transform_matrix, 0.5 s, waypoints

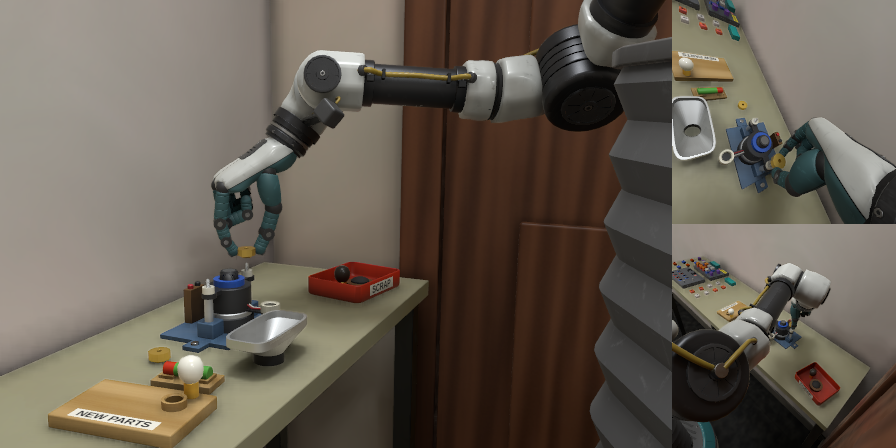R 456 -455 99, 0 0 -100, 96 27 0, 9, tips 16 30 124, 16 63 125, 7 45 62, -10 43 56, -22 42 51. Base. Camera 349 397 284, -1 -98 -18, -100 1 0
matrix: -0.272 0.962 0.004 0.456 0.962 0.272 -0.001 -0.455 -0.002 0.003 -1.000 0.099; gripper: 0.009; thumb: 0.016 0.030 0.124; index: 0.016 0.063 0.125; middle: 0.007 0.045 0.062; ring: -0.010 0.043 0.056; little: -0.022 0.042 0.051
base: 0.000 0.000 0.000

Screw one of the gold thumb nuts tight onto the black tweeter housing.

matrix: -0.272 0.962 0.004 0.456 0.962 0.272 -0.001 -0.456 -0.002 0.003 -1.000 0.089; gripper: 0.000; thumb: 0.016 0.041 0.121; index: 0.017 0.053 0.122; little: -0.021 0.041 0.051
